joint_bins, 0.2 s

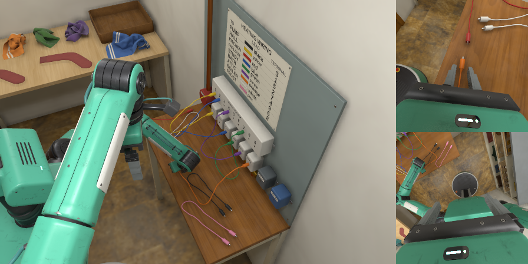R joints 160 13 -103 80 -24 107 -111, 348 5 1533, 0 0 -100, 0 -100 0, 110. L joints 52 61 -78 104 53 -109 159, 452 472 843, -26 56 -79, 91 42 -1, 27. Torso joints 691. Base. Camera 417 -467 2110, 10 66 -74, 99 -16 -1

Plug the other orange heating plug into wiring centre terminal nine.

128 128 128 128 128 128 128 255 123 131 127 124 125 136 127 64 128 128 128 128
